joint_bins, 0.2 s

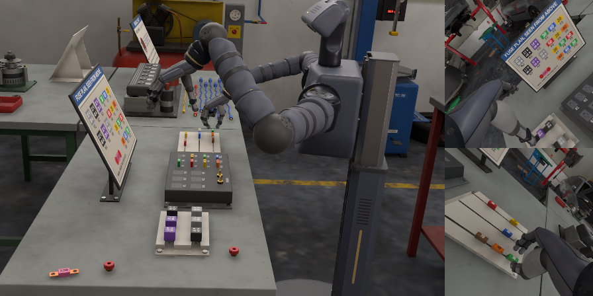R joints 81 85 -95 116 -113 44 -153, 482 -370 861, 0 0 -100, 97 24 0, 22, tips 15 29 124, 24 65 125, 6 66 125, -10 40 66, -21 39 59. L joints 96 74 -56 114 85 -98 37, 462 355 1146, 0 0 -100, -100 0 0, 96, tips 15 12 123, 21 -106 124, 4 -106 125, -13 -107 122, -28 -104 102. Torso joints 631. Base. Camera 102 1726 1554, 15 -93 -35, -98 -18 5

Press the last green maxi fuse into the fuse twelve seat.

123 127 125 126 121 121 132 40 129 132 127 127 127 128 128 127 127 128 128 127 128 128 127 128 128 128 128 128 128 128 255 128 128 128 128 128 128 128 128 128 128 128 128 128 128 128 128 128 128 128
